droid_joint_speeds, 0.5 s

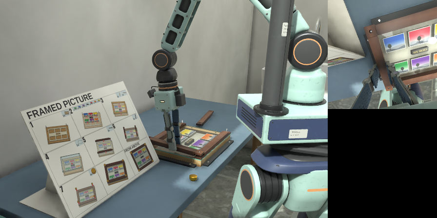R joints -67 39 0 119 4 31 10, 167 344 60, -10 -13 -99, 80 -60 0, 23. Torso joints 414. Base. Camera -940 536 516, 95 -13 -29, -13 -99 2

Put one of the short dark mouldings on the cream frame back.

[0.03, 0.07, 0.02, -0.07, 0.01, 0.06, -0.02, 0.91, 0.000, 0.000, 0.000, 0.000]
